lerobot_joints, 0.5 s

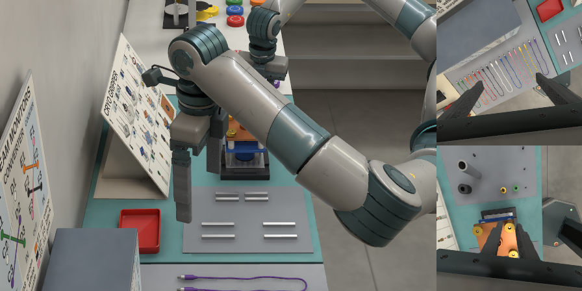R joints 112 32 -109 111 -75 77 159, 547 -130 929, 0 0 -100, -100 -9 0, 32. L joints 162 64 -134 87 -65 116 -163, 451 560 1211, 0 0 -100, 0 -100 0, 128. Torso joints 609. Base. Camera 105 1450 1979, 27 -77 -58, -94 -34 1
{"right_j1.pos": 111.7, "right_j2.pos": 32.2, "right_j3.pos": -108.8, "right_j4.pos": 111.4, "right_j5.pos": -75.1, "right_j6.pos": 77.3, "right_j7.pos": 159.4, "right_grip.pos": 25, "left_j1.pos": 162.3, "left_j2.pos": 64.4, "left_j3.pos": -133.8, "left_j4.pos": 86.7, "left_j5.pos": -64.6, "left_j6.pos": 115.6, "left_j7.pos": -163.2, "left_grip.pos": 100, "t1.pos": 609.3, "forward.pos": 0.0, "left.pos": 0.0, "turn_left.pos": 0.0}

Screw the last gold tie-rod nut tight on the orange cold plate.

{"right_j1.pos": 108.1, "right_j2.pos": 32.9, "right_j3.pos": -103.9, "right_j4.pos": 111.5, "right_j5.pos": -77.2, "right_j6.pos": 81.4, "right_j7.pos": 99.9, "right_grip.pos": 25, "left_j1.pos": 162.4, "left_j2.pos": 64.4, "left_j3.pos": -133.8, "left_j4.pos": 86.7, "left_j5.pos": -64.6, "left_j6.pos": 115.7, "left_j7.pos": -163.3, "left_grip.pos": 100, "t1.pos": 608.8, "forward.pos": 0.0, "left.pos": -0.1, "turn_left.pos": 0.0}
